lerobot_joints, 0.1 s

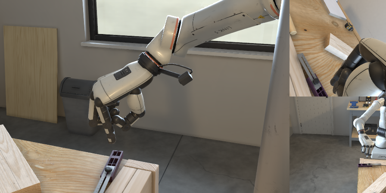R joints -54 4 108 30 66 -118, 243 509 101, 5 17 -98, -61 79 10, 0, tips 30 62 114, 25 65 176, 9 62 105, -14 57 94, -31 55 85. Torso joints 387. Camera -387 205 475, 88 30 -36, 32 -95 0
{"j1.pos": -54.3, "j2.pos": 3.9, "j3.pos": 108.4, "j4.pos": 30.4, "j5.pos": 65.6, "j6.pos": -117.7, "grip.pos": 0, "thumb_x.pos": 29.8, "thumb_y.pos": 62.2, "thumb_z.pos": 114.0, "index_x.pos": 25.0, "index_y.pos": 65.2, "index_z.pos": 175.9, "middle_x.pos": 8.8, "middle_y.pos": 62.3, "middle_z.pos": 105.5, "ring_x.pos": -14.3, "ring_y.pos": 57.2, "ring_z.pos": 93.8, "little_x.pos": -31.3, "little_y.pos": 54.9, "little_z.pos": 84.8, "t1.pos": 387.1}

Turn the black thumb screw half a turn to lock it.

{"j1.pos": -54.3, "j2.pos": 3.9, "j3.pos": 108.5, "j4.pos": 30.5, "j5.pos": 65.6, "j6.pos": -117.7, "grip.pos": 0, "thumb_x.pos": 26.9, "thumb_y.pos": 51.2, "thumb_z.pos": 155.0, "index_x.pos": 23.0, "index_y.pos": 104.2, "index_z.pos": 182.9, "middle_x.pos": 7.7, "middle_y.pos": 63.2, "middle_z.pos": 133.5, "ring_x.pos": -14.2, "ring_y.pos": 57.4, "ring_z.pos": 93.6, "little_x.pos": -31.2, "little_y.pos": 54.9, "little_z.pos": 84.7, "t1.pos": 387.1}
